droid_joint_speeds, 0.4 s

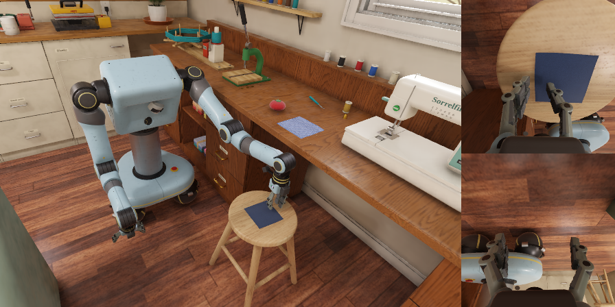R joints 30 0 87 0 -115 0, 412 -242 257, -40 0 -92, 0 -100 0, 104. L joints 85 6 39 3 -100 -10, 755 304 477, -1 0 -100, -9 -100 0, 33. Torso joints 34. Camera 1282 -321 1295, -66 47 -58, 55 83 6

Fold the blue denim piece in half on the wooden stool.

[0.00, 0.00, 0.00, 0.00, 0.00, 0.00, 0.00, 0.01, 0.00, -0.21, 0.00, 0.20, -0.01, 0.69, 0.000]
